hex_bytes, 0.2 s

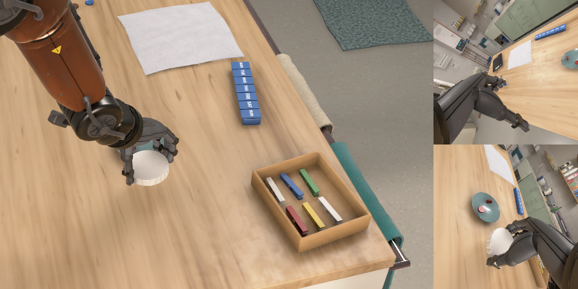R -74 811 809, 7 100 -5, 58 1 81, 61, tips 13 3 105, 17 76 106, 3 78 105, -10 73 102. L -318 619 949, 0 100 0, -47 0 -88, 81, tips 13 10 103, 18 -89 104, 3 -89 105, -11 -90 102. Camera 1629, 3 69 73, 100 -5 0

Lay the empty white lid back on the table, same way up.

7EC7B18C48038D18206B7800800800800800800800800800800800800800800800800800800000800800800800800800800800800800800800
